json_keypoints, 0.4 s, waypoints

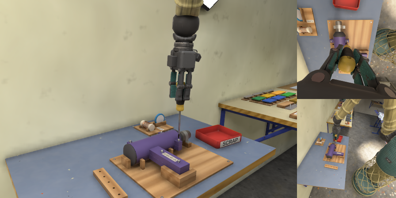R 543 -506 232, 3 2 -100, -70 72 -1, 31. Base. Camera 344 240 411, 38 -89 -25, -92 -39 1
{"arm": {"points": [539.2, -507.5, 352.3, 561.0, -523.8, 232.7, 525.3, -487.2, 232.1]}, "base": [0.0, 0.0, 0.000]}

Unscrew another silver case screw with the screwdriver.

{"arm": {"points": [540.1, -506.6, 352.4, 541.8, -529.9, 232.8, 547.7, -488.3, 232.2]}}
